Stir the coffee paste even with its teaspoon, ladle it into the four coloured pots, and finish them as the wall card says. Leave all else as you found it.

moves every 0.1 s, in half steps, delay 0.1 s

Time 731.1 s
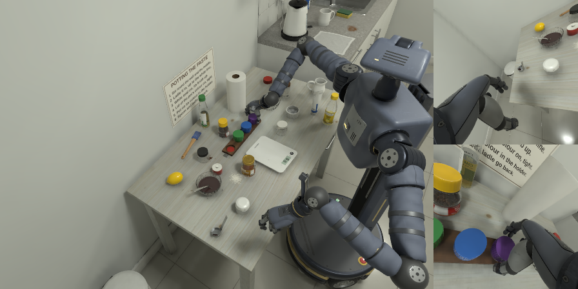C547 R532785567495600501443496582071t515503625i524589626m506589625r490541560l478540555e599695593 L538747381500600500600500499070t515496624i524411625m506411626r490460566l479461560e619720326

R500490500r500499504l500500504
R500480503500502500500
R503468507
R508464523500506500500
R514468545500512500500
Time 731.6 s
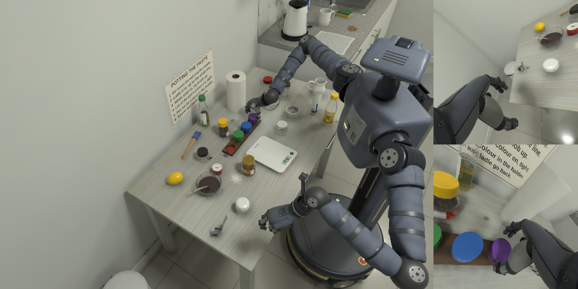C547 R533780568495600501444496583070t515504625i524589626m506589625r490540566l478539560e601694593 L538747381500600500600500499070t515496624i524411625m506411626r490460566l479461560e619720326

R521476567500518500500
R528486587498522499500
R532494599498524499500
R534496603498526499500
R534496603501526498500
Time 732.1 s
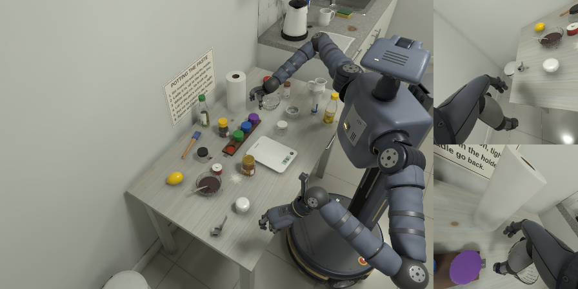C547 R539776589496600501460497592070t515504625i524589626m506589625r490540566l478539560e616693596 L538747381500600500600500499070t515496624i524411625m506411626r490460566l479461560e619720326

R533496605501526498500
R533496605500526497500
R534494603498526499500
R532496602500528500500
R534496603501528498500
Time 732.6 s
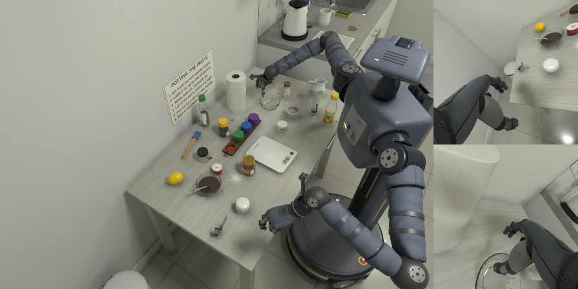C547 R549775617497600501483499599070t515504625i524589626m506589625r490540566l478539560e627693597 L538747381500600500600500499070t515496624i524411625m506411626r490460566l479461560e619720326

R532496602501526498500
R534496603500526500500e502506497
R533496605498526499500e493506500
R533496605498526499500e483504500
R532498599501526498500
